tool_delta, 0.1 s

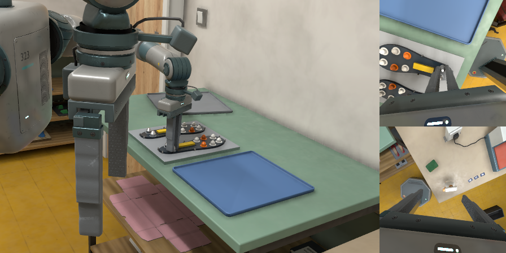R -86 274 470, 0 100 0, -5 0 -100, 128. L -17 562 1287, 0 100 1, -53 1 -85, 17. Base. Camera 595, 2 36 93, 100 -7 0

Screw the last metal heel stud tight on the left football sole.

R500500500 L501500501500500500515 B500500500
